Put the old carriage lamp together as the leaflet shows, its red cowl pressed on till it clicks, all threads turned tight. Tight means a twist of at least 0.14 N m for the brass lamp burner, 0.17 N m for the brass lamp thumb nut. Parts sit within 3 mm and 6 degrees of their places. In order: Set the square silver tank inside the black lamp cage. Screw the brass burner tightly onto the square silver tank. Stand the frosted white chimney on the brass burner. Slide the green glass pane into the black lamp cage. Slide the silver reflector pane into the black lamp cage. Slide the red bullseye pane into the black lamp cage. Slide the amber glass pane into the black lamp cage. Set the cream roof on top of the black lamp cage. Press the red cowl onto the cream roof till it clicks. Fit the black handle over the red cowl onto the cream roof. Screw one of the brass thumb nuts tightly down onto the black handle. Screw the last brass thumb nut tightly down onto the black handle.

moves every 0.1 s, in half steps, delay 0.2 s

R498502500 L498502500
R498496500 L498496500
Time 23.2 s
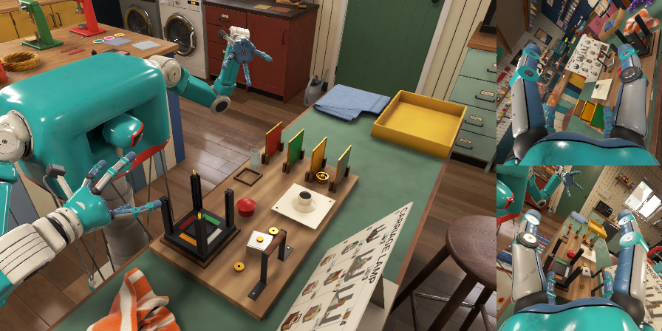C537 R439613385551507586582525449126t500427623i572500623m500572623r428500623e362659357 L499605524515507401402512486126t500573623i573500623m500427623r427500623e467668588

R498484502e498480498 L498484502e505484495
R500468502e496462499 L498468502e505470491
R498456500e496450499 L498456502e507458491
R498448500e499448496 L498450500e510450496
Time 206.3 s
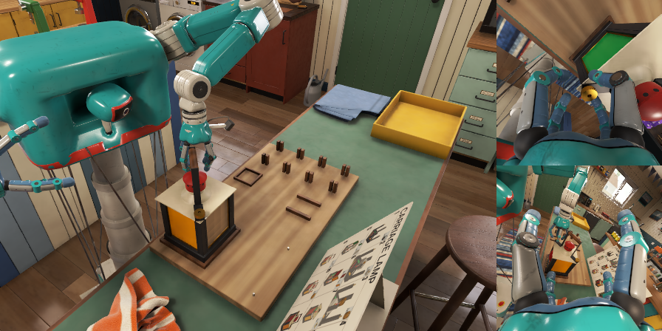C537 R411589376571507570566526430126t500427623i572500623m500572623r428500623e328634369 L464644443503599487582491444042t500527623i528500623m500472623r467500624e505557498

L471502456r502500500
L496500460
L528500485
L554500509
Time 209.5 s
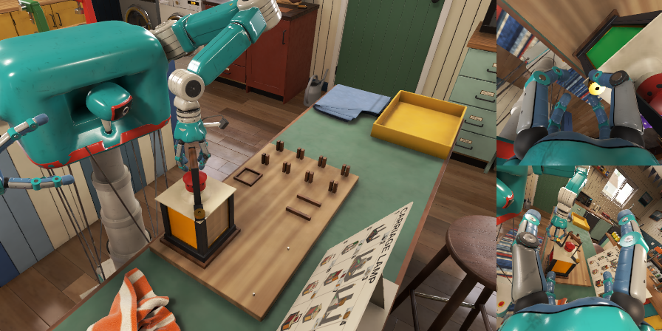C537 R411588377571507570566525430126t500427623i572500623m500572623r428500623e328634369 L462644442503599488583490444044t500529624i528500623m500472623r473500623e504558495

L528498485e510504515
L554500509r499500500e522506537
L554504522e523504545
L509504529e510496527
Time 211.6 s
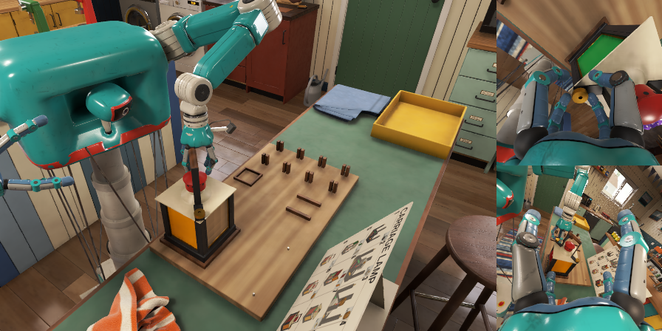C537 R412589376571507570566526430126t500427623i572500623m500572623r428500623e328634369 L469644439503599487582491444042t500527623i528500623m500472623r469500624e507559499

L463502512r511500498
L468502479e480494463
L471502456r501500500
L493498459
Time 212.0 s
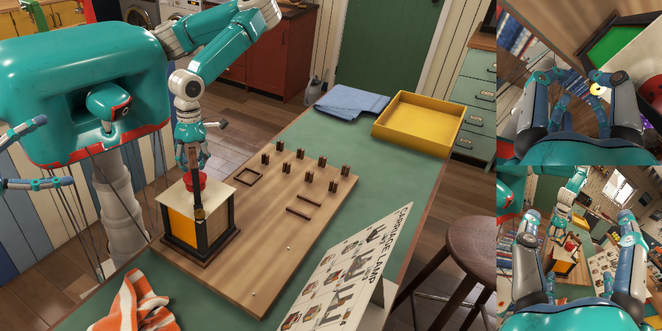C537 R411588377571507570566525430126t500427623i572500623m500572623r428500623e328634369 L461644443503599487582491444042t500528623i528500623m500472623r472500623e504558494

L528500483
L556500509t500496499
L554504524t500499500
L509504531
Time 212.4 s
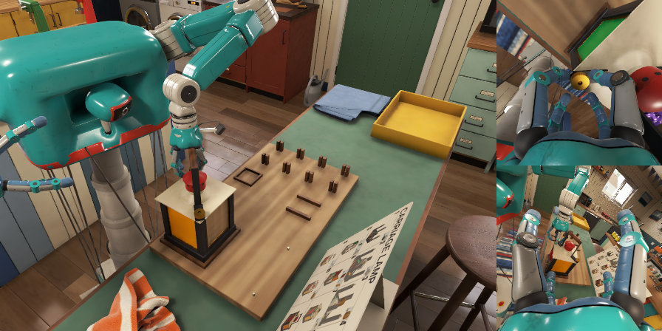C537 R411589376571507570566526430126t500427623i572500623m500572623r428500623e328634369 L464644437503599487582491444042t500528623i528500623m500472623r473500623e505559496

L465502536t500501500
L454502530r507500498
L463502512r511500497
L466502479r507500498e477494461
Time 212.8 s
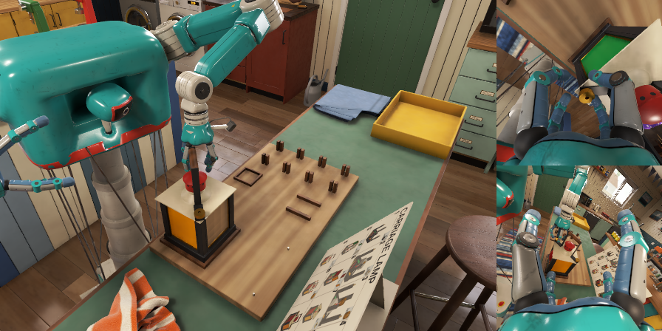C537 R411589376571507570566526430126t500427623i572500623m500572623r428500623e328634369 L465644443502599487582491444042t500527623i528500623m500472623r465500625e506559498

L468502454r502500500
L494498461r499500500
L528498485t500493498
L556500509t500496499r499500500
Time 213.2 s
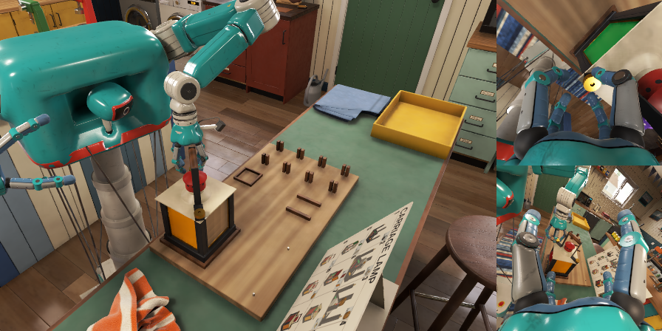C537 R412589376571507570566526430126t500427623i572500623m500572623r428500623e328634369 L459645438503599487583491444047t500533624i528500623m500472623r474500623e502559491

L556504521
L511504531t500500501
L465502536t500501500r502500500
L452502530r506500499
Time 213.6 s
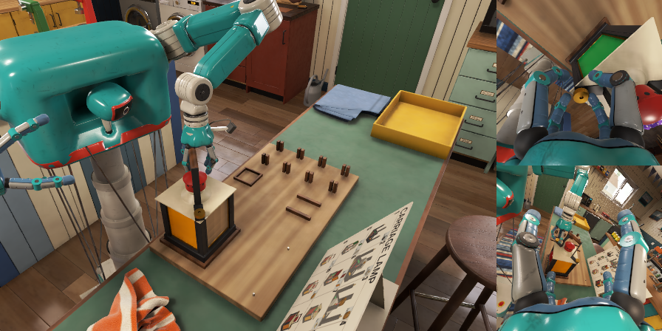C537 R412589376571507570566526430126t500427623i572500623m500572623r428500623e328634369 L469644439502599487582491444042t500527623i528500623m500472623r469500623e507560499

L462502514r511500498
L466502479e480496463
L468502454r502500500e474498454
L494498461t500498500e489502480
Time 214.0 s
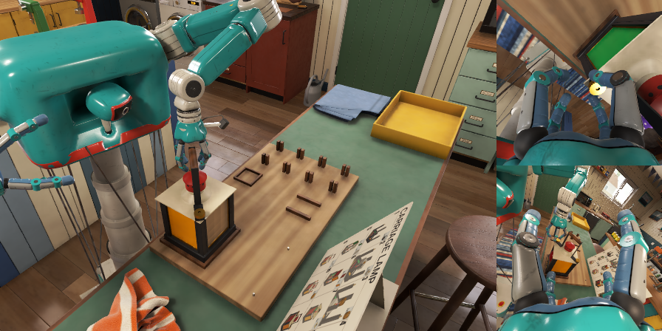C537 R411588377571507570566525430126t500427623i572500623m500572623r428500623e328634369 L461644443503599487582491444043t500528623i528500623m500472623r472500623e504558494

L528498485t500493499r499500500e510504515
L556500509r499500500e525504541
L556504521t500499500e525504544
L511506531e513498528
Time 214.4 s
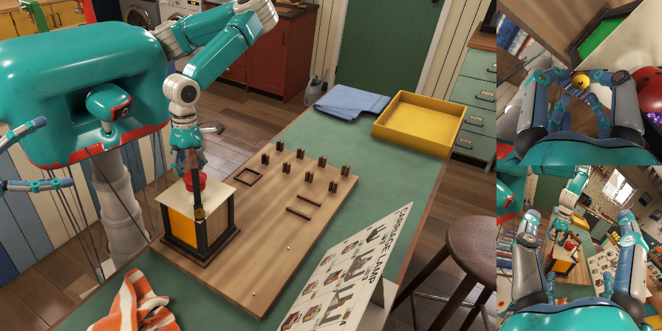C537 R411588376571507570566526430126t500427623i572500623m500572623r428500623e328633369 L464644437503599487582491444042t500528623i528500623m500472623r473500623e505559495

L465504536e497490505
L452502530r506500499
L464502514r511500498
L466502479
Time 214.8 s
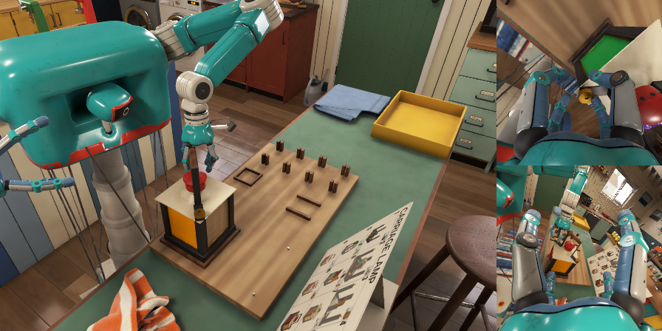C537 R411589376571507570566526430126t500427623i572500623m500572623r428500623e328634369 L465645442502599487582491444042t500527623i528500623m500472623r465500624e506558498

L468502454r502500499
L493498459r499500500
L528498485t500493498
L557500511t500496499
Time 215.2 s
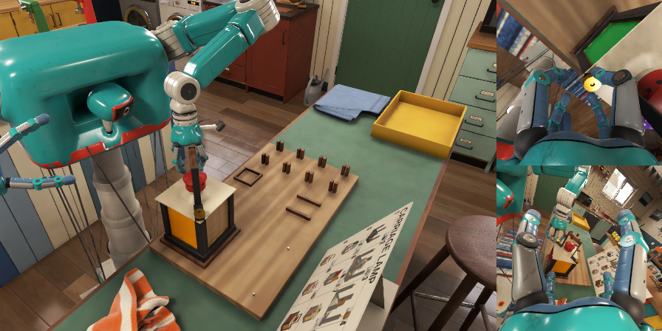C537 R412589376571507570566526430126t500427623i572500623m500572623r428500623e328634369 L459645438503599487583491444047t500532624i528500623m500472623r474500623e503559491

L556504523t500499500
L509504529
L463502534t500501500e494484501
L452502530r507500499
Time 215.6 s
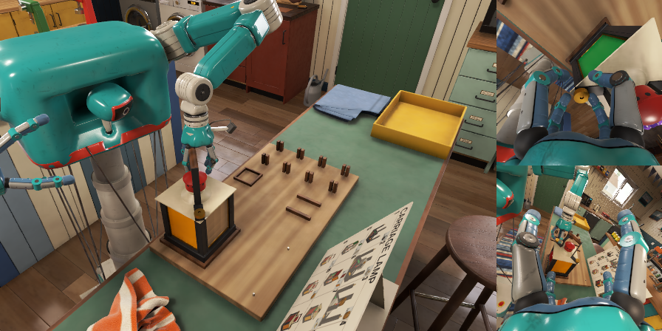C537 R412589376571507570566526430126t500427623i572500623m500572623r428500623e328634369 L469645440502599487583491444042t500527623i528500623m500472623r468500624e507560499

L464502514r511500498
L468502479r506500499
L470502454r501500499
L493498459r499500500
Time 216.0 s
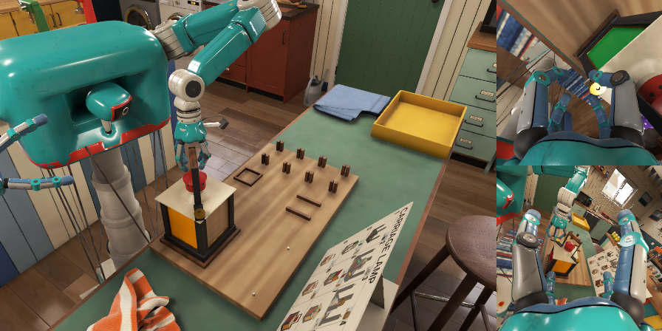C537 R411588377571507570566525430126t500427623i572500623m500572623r428500623e328634369 L461645443503599487582491444042t500528623i528500623m500472623r473500623e504558494

L526498484t500493499
L556500509
L556504523t500499500
L509504531
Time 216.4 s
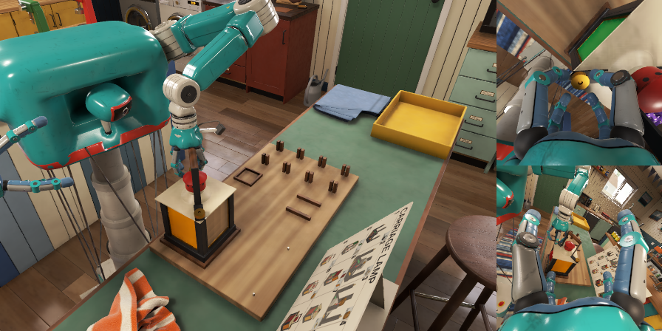C537 R411589376571507570566526430126t500427623i572500623m500572623r428500623e328634369 L464644437503599487582491444042t500528623i528500623m500472623r473500623e505560496

L465502532e494486501
L458500505r507500499
L478500475r510500498
L495500468
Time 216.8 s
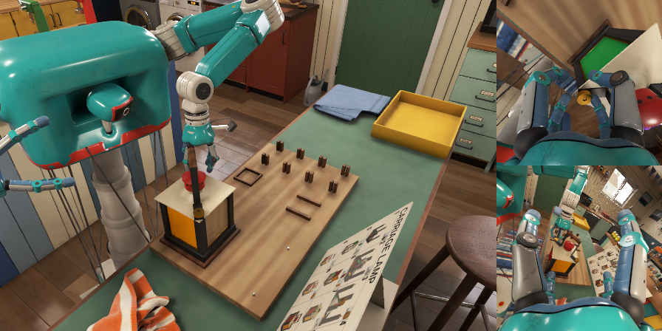C537 R412589376571507570566526430126t500427623i572500623m500572623r428500623e328634369 L465645441502599487583491444042t500527623i528500623m500472623r465500624e505559497

Lr501500499
Lr499500500
hold
hold
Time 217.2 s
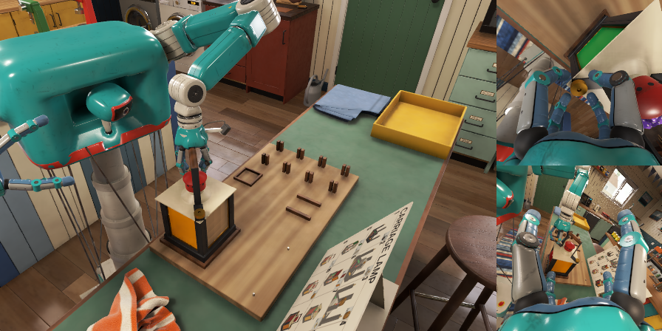C537 R412589376571507570566526430126t500427623i572500623m500572623r428500623e328634369 L464644436503599488582491444042t500527623i528500623m500472623r474500623e504559494

hold
L500500498507486503500t500495500i496500500m500504500r504500500
L498496500511470506500
L498498500509464505500t500495500i496500500m500504500r504500500
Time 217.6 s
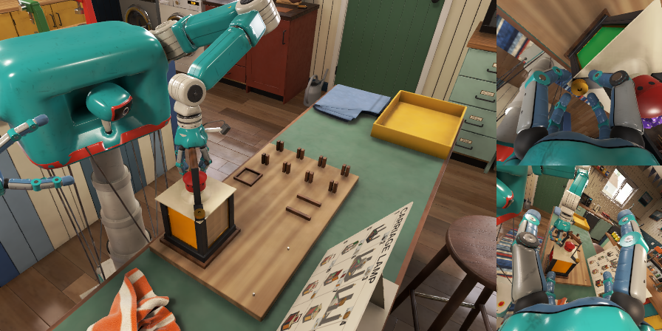C537 R411589376571507570566526430126t500427623i572500623m500572623r428500623e328634369 L464644437502599488583491445042t500527623i528500623m500472623r473500623e504560493

L498500500503464504500t500495500i496500500m500505500r504500500
L498502502500468502500t500495500i496500500r504500500
L498502502500476502500t500495500i496500500m500505500r504500500
L498502502500486500500t500495500i496500500m500505500r504500500
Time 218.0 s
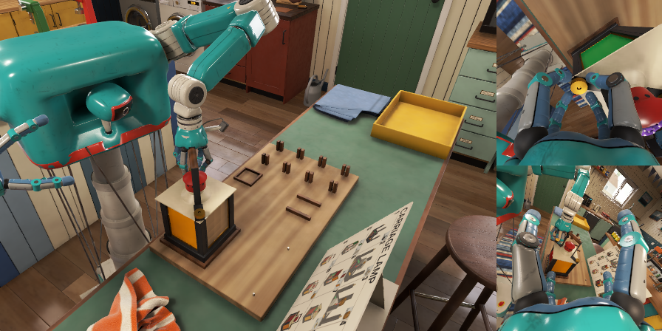C537 R411589376571507570566526430126t500427623i572500623m500572623r428500623e328634369 L464644437501600493595497468030t500521623i523500623m500477623r477500623e503559492

Lt500499500i496500500m500505500r504500500
Lt500501500i495500500m500505500r504500500
Li495500500m500505500r505500500
Li498500500m500500499r505500500
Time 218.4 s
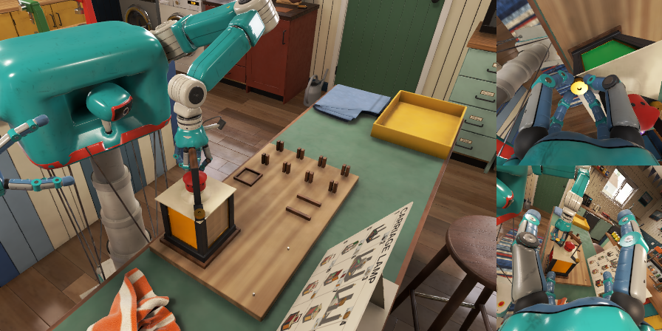C537 R411589376571507570566526430126t500427623i572500623m500572623r428500623e328634369 L464644437502600493597497477022t500518624i519500623m500482623r481500623e503559492

L500502500500502500500t500486493i483500491m500517491r517500491
L500502500500508500500t500474484i467500476m500533476r532500476
L500502500500516500500t500467475i459500460m500541461r541500460
L498500502500526498500t500469476i460500462r539500462
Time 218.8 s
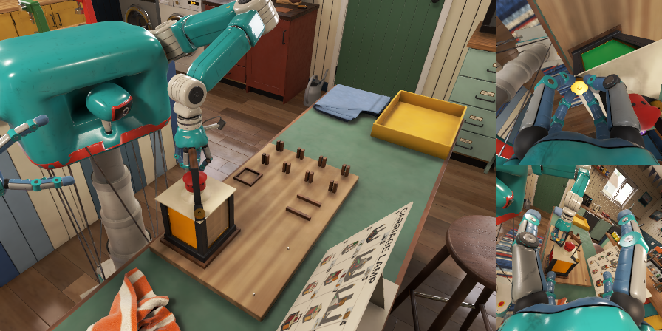C537 R411589376571507570566526430126t500427623i572500623m500572623r428500623e328634369 L464644437501600493597497474018t500516622i516500623m500485622r485500623e503559492

L498498502500536498500t500470477m500540462r539500463
L498498502499542496500i461500464m500539463e500496502
L498498502499544496500
L498498500499546496500
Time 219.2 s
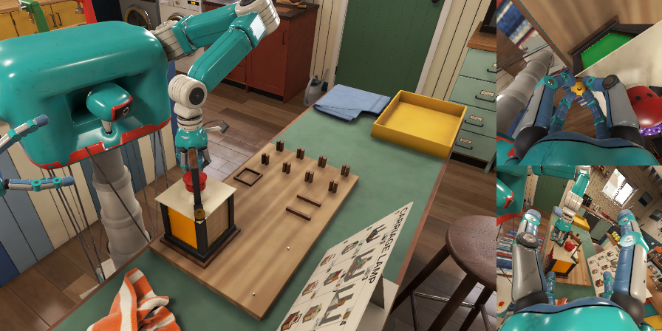C537 R412589376571507570566526430126t500427623i572500623m500572623r428500623e328634369 L464644437501600493587496451016t500515622i515500622m500485622r485500622e504560492

L500498500500546498500
L500498502500546498500
L498498500499542496500
L498498500499526496500
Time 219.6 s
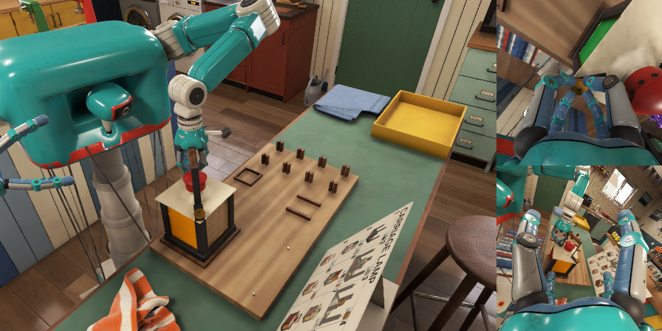C537 R411589376571507570566526430126t500427623i572500623m500572623r428500623e328634369 L464644437501600494566495425016t500515622i515500622m500485622r485500622e504561492

L498498502498510498500
hold
L500498500500502500500
hold
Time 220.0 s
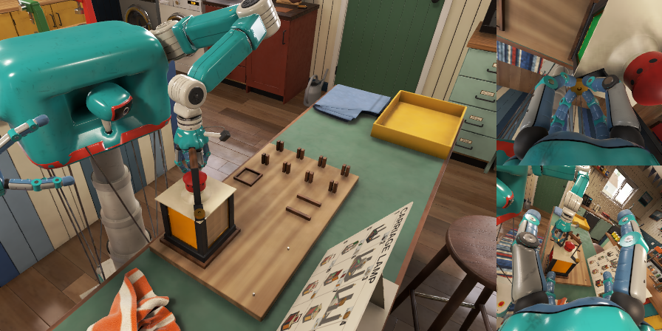C537 R411589376571507570566526430126t500427623i572500623m500572623r428500623e328634369 L464644437501600493557493418016t500515622i515500622m500486622r485500622e505562493

hold
Lt500476484i468499476m500533475r532499475
Lt500491496i487500494m500513494r513500494
L498494502t500501500i501500500m500499500r499500500
L498488502t500502500i502500500m500498500r498500500
L498476502t500503499i502500499m500498499r497500499
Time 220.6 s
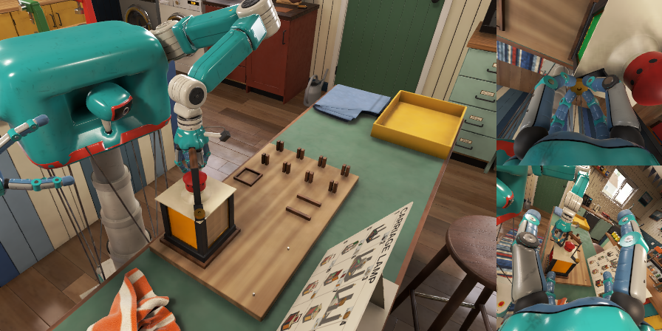C537 R411589376571507570566526430126t500427623i572500623m500572623r428500623e328634369 L464644437501600493557494418018t500516622i516500622m500485622r485500623e505562493

L501462506t500504499i503500499m500497499r497500499
L509448517t500513501i512500501m500487501r487500501e499468531
L521440529502500500500t500512501i513500501m500487501r487500501e504464548
L534444545504500501500m500489501r489500501e513472565
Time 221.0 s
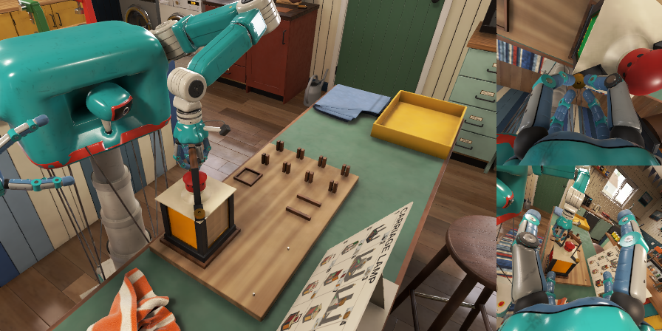C537 R411589376571507570566526430126t500427623i572500623m500572623r428500623e328634369 L464637437501600493556493418025t500520622i519500622m500482622r481500622e504557497

L546454557504500501500t500504500
L551458563504500501500i503500500m500497500r497500500
L551458563506500501500
L550460559506500501500
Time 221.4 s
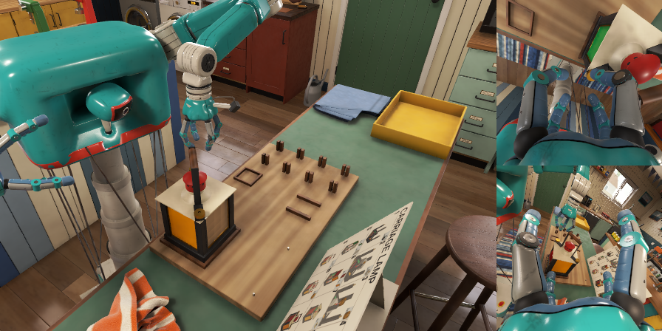C537 R411589376571507570566526430126t500427623i572500623m500572623r428500623e328634369 L473625447501600495557496418048t500531623i530500623m500470623r470500623e508552513

L545466553
L533488539504502499500
L518510523
L508514509502500500500
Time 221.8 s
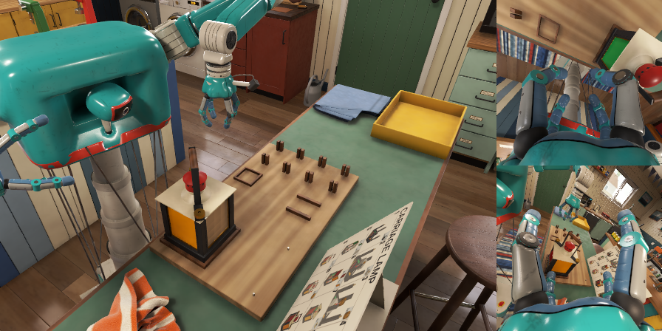C537 R411589376571507570566526430126t500427623i572500623m500572623r428500623e328634369 L483617460500600498557499418049t500531623i532500623m500469623r469500623e509552528

hold
hold
hold
hold
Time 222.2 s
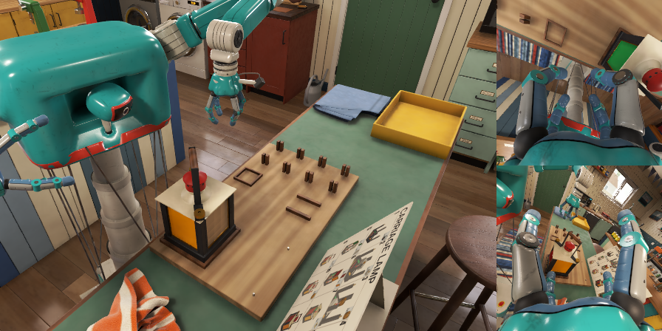C537 R411589376571507570566526430126t500427623i572500623m500572623r428500623e328634369 L485619462500600500556500417049t500531623i532500623m500469623r469500623e510553529

hold
hold
hold
hold
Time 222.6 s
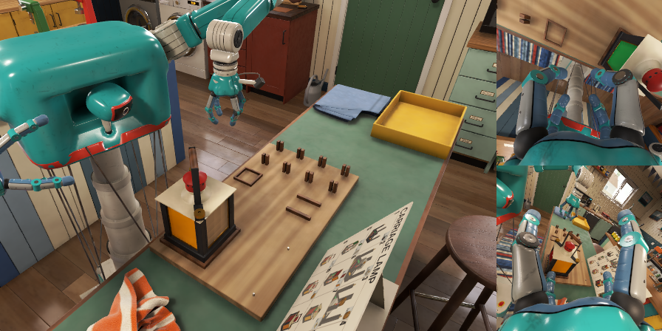C537 R411589376571507570566526430126t500427623i572500623m500572623r428500623e328634369 L485619462500600500556500417049t500531623i532500623m500469623r469500623e510553529

hold
hold
hold
hold
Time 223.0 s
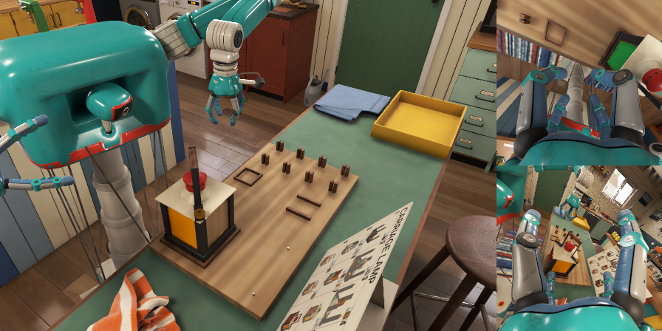C537 R411589376571507570566526430126t500427623i572500623m500572623r428500623e328634369 L485619462500600500556500417049t500531623i532500623m500469623r469500623e510553529

done
